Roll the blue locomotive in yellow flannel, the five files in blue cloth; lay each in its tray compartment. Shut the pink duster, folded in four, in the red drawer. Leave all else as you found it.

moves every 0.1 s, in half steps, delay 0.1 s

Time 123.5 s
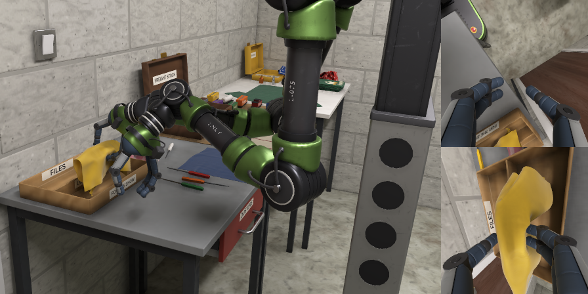C519 R425617568450584520578554469042t500466645i512525647m488524647e552586563 L456616499482598488419479446037t500527646i512474647m488474647e542590460

hold
hold
hold
hold
hold
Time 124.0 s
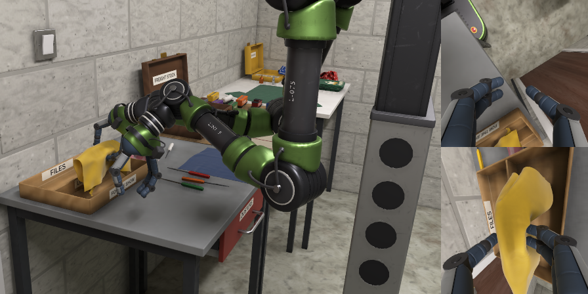C519 R425617568450584520578554469042t500466645i512525647m488524647e552586563 L456616499483598488418479446037t500527646i512474647m488474647e543590460

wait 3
R488498508502500504500
R474500514504500506500
R468502516
R470504514502500504500
R478510510
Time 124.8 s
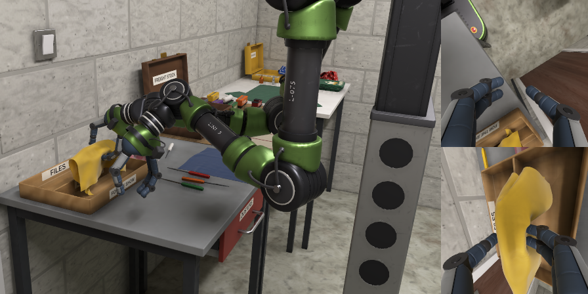C519 R421618570448583521577556470042t500466645i512525647m488524647e550585563 L456616499483598488418479446037t500527646i512474647m488474647e543590460

R486516506
R494520502500500502500
R502520500
R510520498500500500500
R514514496498500498500
